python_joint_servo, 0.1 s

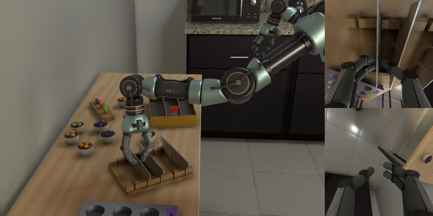R joints 21 24 107 34 -110 -50, 535 -310 160, 26 14 -96, 45 86 25, 19, tips 0 -19 146, 12 18 147, -12 17 147. L joints 36 42 48 19 -97 37, 469 646 62, -19 17 -97, -44 -89 -7, 11, tips 0 15 145, 12 -14 146, -12 -13 146. Torso joints 793. Base. Camera -289 1441 756, 57 -70 -43, -78 -63 -2
right.servo_j([0.365, 0.423, 1.867, 0.601, -1.918, -0.870])
right.gripper.move(0.019)
right.move_thumb(0.000, -0.019, 0.146)
right.move_index(0.012, 0.018, 0.147)
right.move_middle(-0.012, 0.017, 0.147)
left.servo_j([0.623, 0.728, 0.841, 0.331, -1.691, 0.644])
left.gripper.move(0.011)
left.move_thumb(0.000, 0.015, 0.145)
left.move_index(0.012, -0.014, 0.146)
left.move_middle(-0.012, -0.013, 0.146)
torso.move(0.793)
base.move(0.000, 0.000, 0.000)

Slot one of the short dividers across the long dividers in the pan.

right.servo_j([0.365, 0.422, 1.866, 0.600, -1.918, -0.871])
right.gripper.move(0.020)
right.move_thumb(0.000, -0.018, 0.146)
right.move_index(0.012, 0.017, 0.146)
right.move_middle(-0.012, 0.017, 0.146)
left.servo_j([0.621, 0.728, 0.843, 0.331, -1.691, 0.645])
left.move_index(0.012, -0.013, 0.146)
